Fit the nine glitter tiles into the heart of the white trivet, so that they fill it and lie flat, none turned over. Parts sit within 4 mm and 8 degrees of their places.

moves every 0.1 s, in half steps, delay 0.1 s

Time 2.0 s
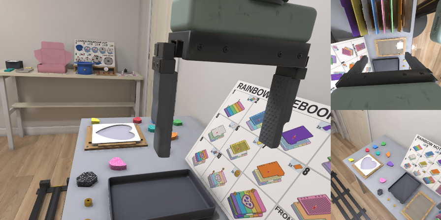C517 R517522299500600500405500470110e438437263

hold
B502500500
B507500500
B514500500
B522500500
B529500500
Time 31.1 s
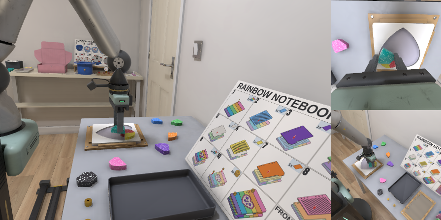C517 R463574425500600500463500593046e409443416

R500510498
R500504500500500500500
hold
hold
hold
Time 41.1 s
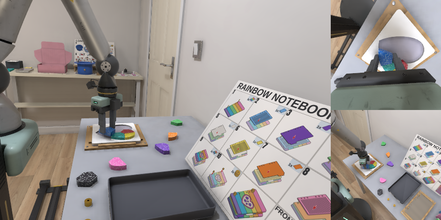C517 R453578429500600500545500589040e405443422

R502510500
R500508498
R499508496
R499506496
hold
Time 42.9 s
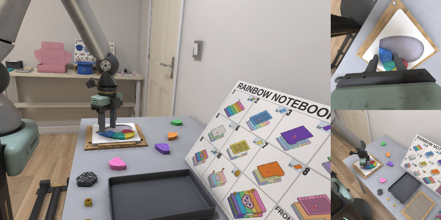C517 R454575428500600500544500590045e403442420

R550492488500482500500
R569496482500474502520
R581496480500468502500
R585498478500466500510
R588500477500464498500
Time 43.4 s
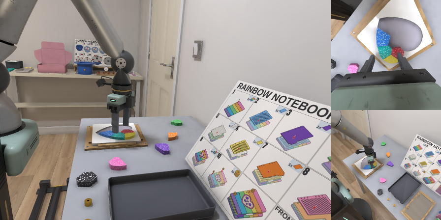C517 R471573424499600500522500597074e414446420

R588502477500464498500
R587504479500466500500
R587506479500466500500e559534481
R583508480500468500500
R575508481500472498500
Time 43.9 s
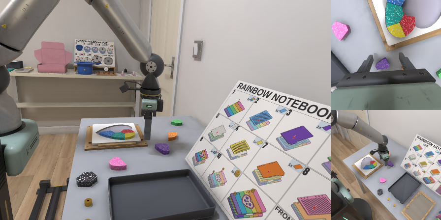C517 R495574418499600500488500599075e430456416

R554510487500478498500
R532510490500486500500
R514506498
hold
R500500500500500498500
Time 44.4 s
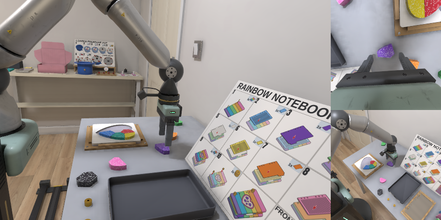C517 R506576416499600500474500597075e436460415

hold
hold
R498510500
R496522500500502500500
R498530500
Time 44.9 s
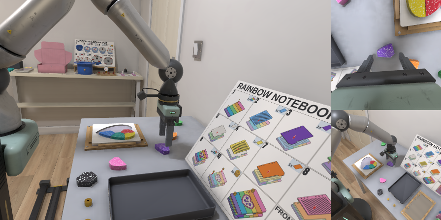C517 R506578415500600500474500597075e437461415

R500528500500500500495
R500522500
R500514500
hold
hold
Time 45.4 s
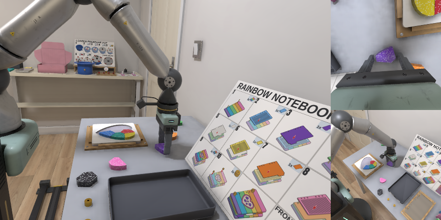C517 R505584415500600500474500597070e439463415

R500500500500500500483
hold
hold
hold
R500500500500500500493
R500500500500500500504
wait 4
R500492500
R500484500
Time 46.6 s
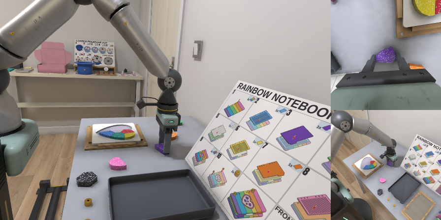C517 R505583415500600500474500597057e439463415

R500472500
R498466500
R487464504500506500500
R473464509500514500500
R449472518500526500500
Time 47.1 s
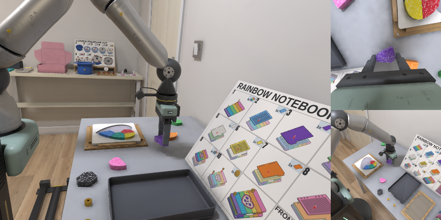C517 R502574416500600500479500598057e433457415

R426482527500538500500
R411488531500544502500
R405494532500546502500
R403498534500548500500
R405498534500548500500
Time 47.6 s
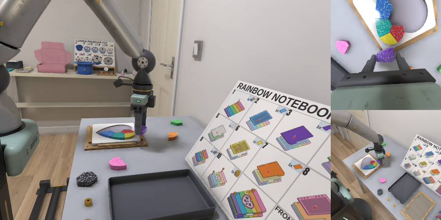C517 R478571425501600500521500598057e415447420

R405500532500548502500
R405504532500548502500
R409506533500546500500
R418508528500540500500
R441508519500530502500
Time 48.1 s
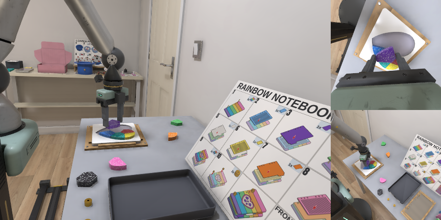C517 R453572433500600500561500579057e399441422

R464510514500518502500
R483512506500508500500
R496514501
R502510500
hold
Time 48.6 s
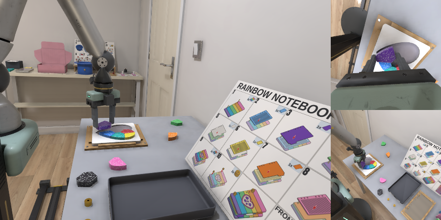C517 R448576435500600500568500574057e399442424

R500500500
hold
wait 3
R500502500500502500500
R500508500
R500510500
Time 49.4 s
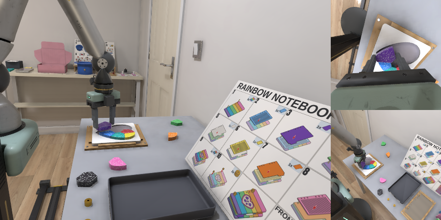C517 R448576435500600500568500573057e400442424

R502510498
R502510498
R500510500
R500510500
R498510498
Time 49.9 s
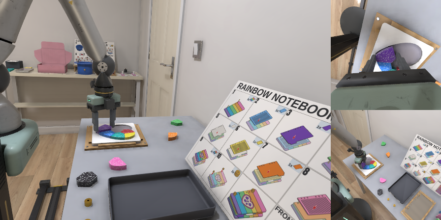C517 R448579435500600500568500573057e402443426

R496508498
R496504500
hold
hold
R498500500500500500510
R500500500500500500505
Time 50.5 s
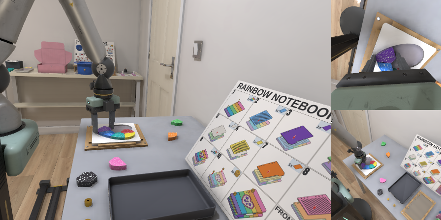C517 R448580435500600500568500573060e403443426

hold
R500500500
hold
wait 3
R500494500
R500486500
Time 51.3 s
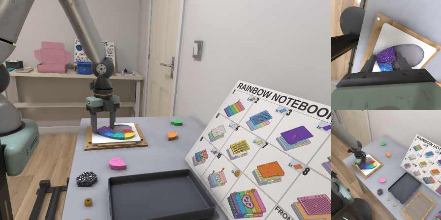C517 R448580435500600500568500573062e402443426

R500476500
R502470498
R505478489500506500500
R513488477500516500503
R524492457500532500500
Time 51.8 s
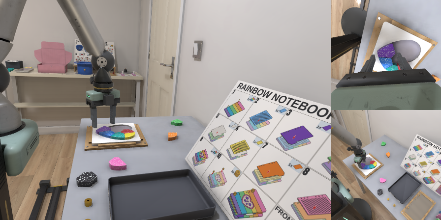C517 R449574432500600500572500569065e398441422

R534494436500546500500e519502480
R540496422500554500500e526504483
R542498419500556500504
R542500419500556500500
R545502417500558500500
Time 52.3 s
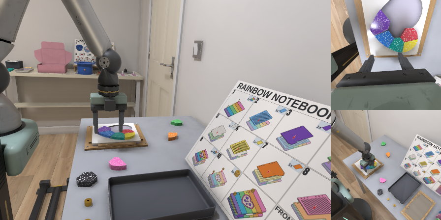C517 R460573412500600500597500525069e405443419

R544504419500558500500
R542506419500556500500
R540508420498554500500
R537510430498548500500
R526510451500536500500
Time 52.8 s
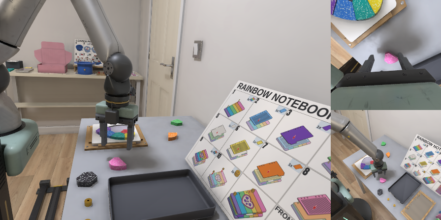C517 R472575390499600500596501473069e419449418

R516510468500522498500
R506506485498510498500
hold
hold
R500510502
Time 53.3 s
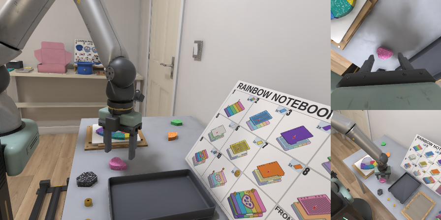C517 R474576385500600500593500463069e422450418

R498520502
R498528500
R498528500500500500495
R500522500
R500514500
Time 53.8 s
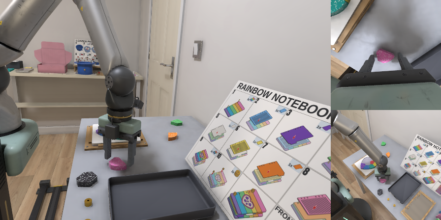C517 R473583386500600500593500463064e427453418

hold
hold
R500500500500500500484
hold
hold
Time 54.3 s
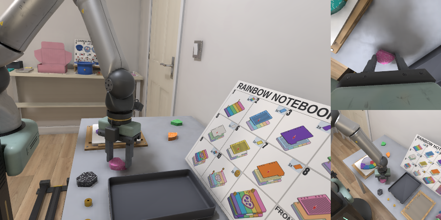C517 R473584386500600500593500463052e427454418

hold
R500500500500500500493
R500500500500500500504
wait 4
R500492500
R500482500
R500474500
R500466502502498500500
R498462514500492500500
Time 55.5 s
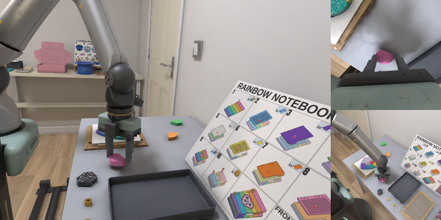C517 R473578386500600500593500463052e423451418

R497464528500482500500
R495474556500466500500
R492482580500452502500e461482507
R488490595500444502500e465486510
R488494599500440500500
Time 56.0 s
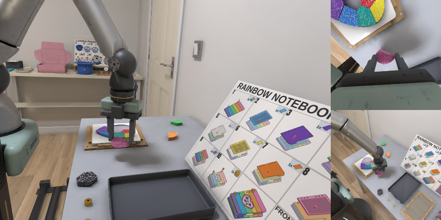C517 R471571403500600500600500499052e413446420

R489498601500438500500
R490500599502438500500
R490502599502440500500
R490502599500440500500
R490506597500442500500
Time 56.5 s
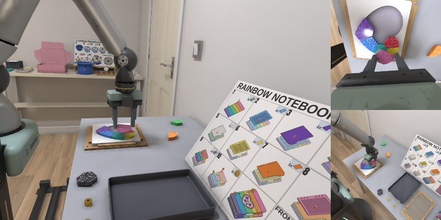C517 R468571431500600500583500556052e408445426

R491508588502448500500
R492508562502462500500
R495510538500476500500
R498512518
R500514504500498500500
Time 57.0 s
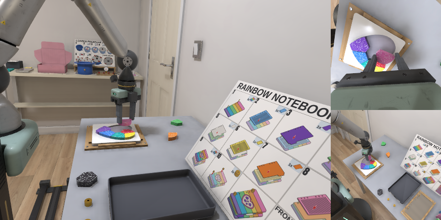C517 R466574446500600500562500579052e408447431

R500510498
hold
hold
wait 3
R500502500
R500504500
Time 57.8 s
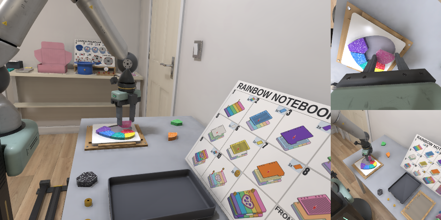C517 R466576446500600500562500579052e409448432

R500506500
R500510500
R500512498
R500510498
R500510500
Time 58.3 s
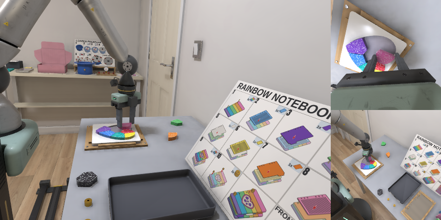C517 R467578446500600500562500579052e411449433

R500510500
R502508500
R504506500
R504504500
hold
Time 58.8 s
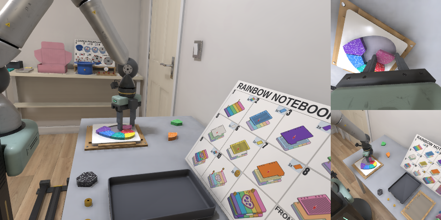C517 R467580446500600500562500579052e413450434

hold
R500500500500500500510
R500500500500500500505
hold
hold
hold
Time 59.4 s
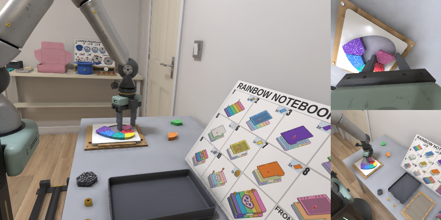C517 R467580446500600500562500579057e413450434

hold
R500494500
R498486500
R500476500
R502472500
R512478500500494500500
R527486497500486500503
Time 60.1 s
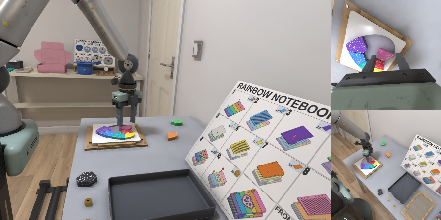C517 R467575446500600500561500579057e410448432

R553490495500472500500
R575494493500458500500
R588498493500452502500
R594500492500450500500
R594502492500450500500e565536484
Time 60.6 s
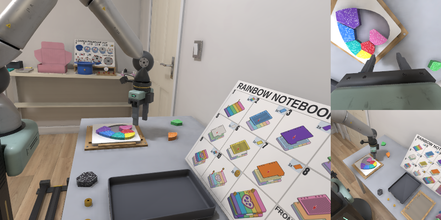C517 R483573445500600500535500594060e419453431

R594506492500450500500
R590508491500452498503
R579510494500456498500
R559510495500468500500
R537512497500480500500
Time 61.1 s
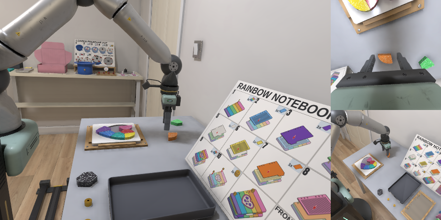C517 R508575442500600500489500599063e436464427

R516506498
R506502501502498498500
hold
hold
R498510500
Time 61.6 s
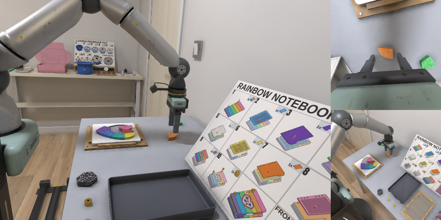C517 R514576442500600500479500598063e440467426

R496522500500498500500
R498528500
R500528500500500500494
R500524500
R500514500
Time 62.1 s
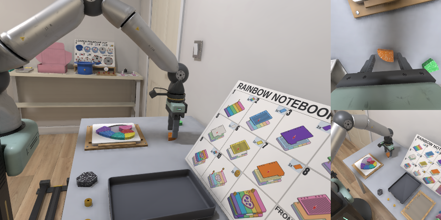C517 R513582442500600500479500598057e442470427

R500506500
hold
hold
R500500500500500500484
hold
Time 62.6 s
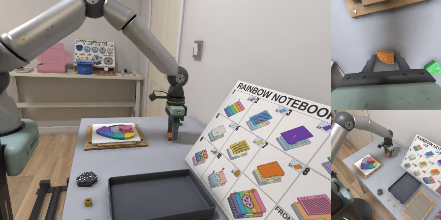C517 R513584442500600500479500598057e442471427

hold
hold
hold
R500500498500500500493
R500500500500500500504
R500500500
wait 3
R500492500
R500482500
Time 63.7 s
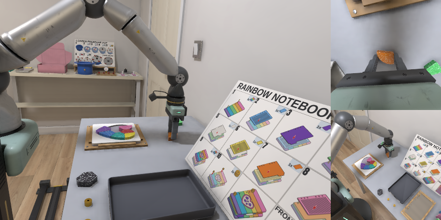C517 R513584442500600500479500598046e442471427

R500472500
R500466500500498500500
R492464503498490500500
R479466505500478500500
R461472509500458500500
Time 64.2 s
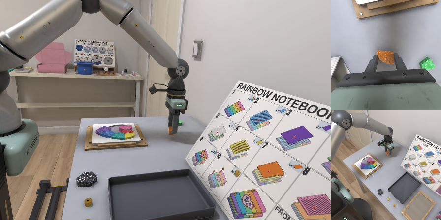C517 R512575442500600500473500596046e438465426

R446482509500438500500
R436490514500428502500
R430494513500424502500
R430496513500422500500
R430496513500422500500
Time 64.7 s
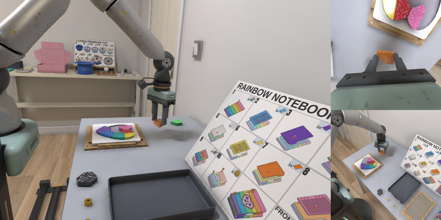C517 R495571446500600500421500561046e428455421

R430498515500422500500
R430502515500422500500
R432504516500422502500e476482479
R432504514500422502500e478484479
R434504512500426500500e478484485
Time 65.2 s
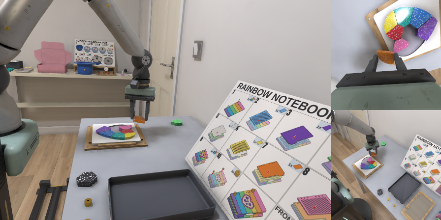C517 R476572450500600500401500489046e420449415

R438506512500432500500
R456508511500450500500
R473510507500470500500
R488512502500488502500
R498514500
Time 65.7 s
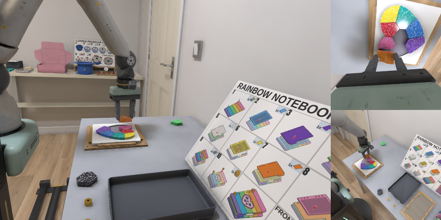C517 R463574452500600500417500445046e417447414

R502510500500500500500
hold
hold
R500500500
hold
hold
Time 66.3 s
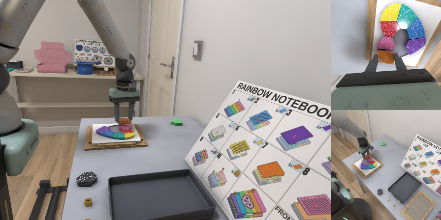C517 R463576452500600500417500444046e418448415

R500502500
R500502500500498500500
R500504500
R500508500
R500512498
R500510496
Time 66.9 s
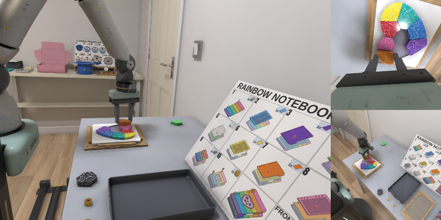C517 R463577452500600500417500444046e420449415

R502508496
R502510498
R502510500
R502508502
R502506502500502500500
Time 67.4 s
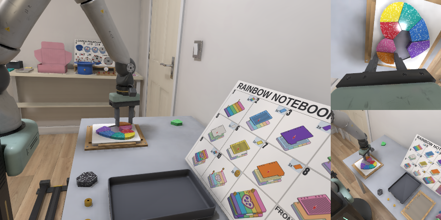C517 R464580452500600500417500444046e422450416

R502504500
hold
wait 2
R500500500500500500510
R500500500500500500505
hold
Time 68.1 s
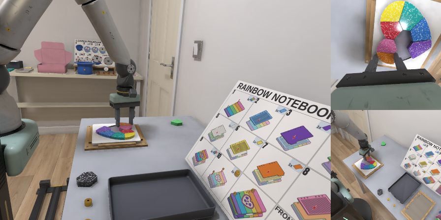C517 R464580452500600500417500444056e422450416

hold
hold
hold
R500492500
R500484500
R500476500
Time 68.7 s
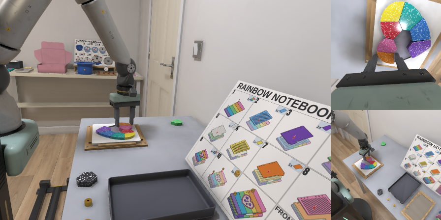C517 R464579452500600500417500444051e421449416

R502472502
R511478507500510500500
R526488515500522500504
R551494529500542500500
R574494539500562500503
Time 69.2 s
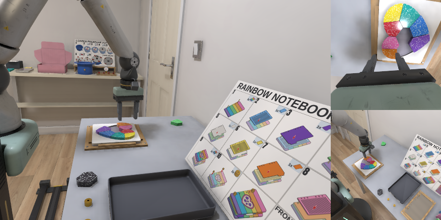C517 R470574455500600500408500461055e421450417

R587496547500572500500
R592498552500576500504
R594500552500578500500
R594502552500578498500
R592504552500576498500
